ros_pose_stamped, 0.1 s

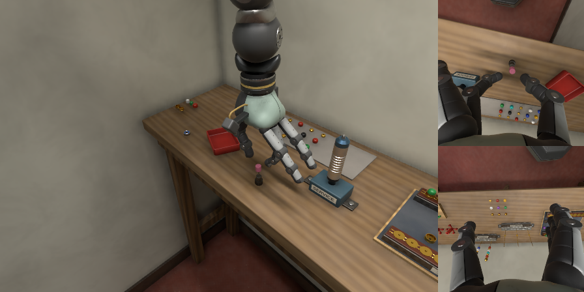R 476 -467 256, 0 0 -100, 0 100 0, 126, tips 0 -75 145, 23 74 147, 0 74 147, -23 74 147. L 549 156 80, -1 -5 -100, -7 100 -5, 31, tips 0 26 145, 23 -102 129, 0 -23 146, -23 -102 129. Base. Camera 220 -122 442, 50 61 -61, 74 -67 -7
right_pose: {position: {x: 0.4763, y: -0.4672, z: 0.2561}, orientation: {x: 0.000, y: -1.000, z: -0.001, w: 0.001}}
right_gripper: {position: 0.1261}
right_thumb: {thumb_x: 0.0000, thumb_y: -0.0753, thumb_z: 0.1451}
right_index: {index_x: 0.0230, index_y: 0.0736, index_z: 0.1467}
right_middle: {middle_x: 0.0000, middle_y: 0.0736, middle_z: 0.1467}
right_ring: {ring_x: -0.0230, ring_y: 0.0736, ring_z: 0.1467}
left_pose: {position: {x: 0.5493, y: 0.1565, z: 0.0805}, orientation: {x: 0.037, y: -0.999, z: 0.023, w: 0.004}}
left_gripper: {position: 0.0308}
left_thumb: {thumb_x: 0.0000, thumb_y: 0.0257, thumb_z: 0.1448}
left_index: {index_x: 0.0230, index_y: -0.1023, index_z: 0.1294}
left_middle: {middle_x: 0.0000, middle_y: -0.0228, middle_z: 0.1464}
left_ring: {ring_x: -0.0230, ring_y: -0.1022, ring_z: 0.1289}
base: {forward: 0.0000, left: 0.0000, turn_left: 0.000}

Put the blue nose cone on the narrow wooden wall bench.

right_pose: {position: {x: 0.4760, y: -0.4671, z: 0.2563}, orientation: {x: 0.000, y: -1.000, z: -0.001, w: 0.001}}
left_pose: {position: {x: 0.5534, y: 0.1505, z: 0.1298}, orientation: {x: 0.037, y: -0.999, z: 0.022, w: 0.005}}
left_gripper: {position: 0.0319}
left_thumb: {thumb_x: 0.0000, thumb_y: 0.0256, thumb_z: 0.1453}
left_index: {index_x: 0.0230, index_y: -0.1025, index_z: 0.1289}
left_middle: {middle_x: 0.0000, middle_y: -0.0242, middle_z: 0.1467}
left_ring: {ring_x: -0.0230, ring_y: -0.1032, ring_z: 0.1289}
base: {forward: -0.0001, left: 0.0000, turn_left: 0.000}
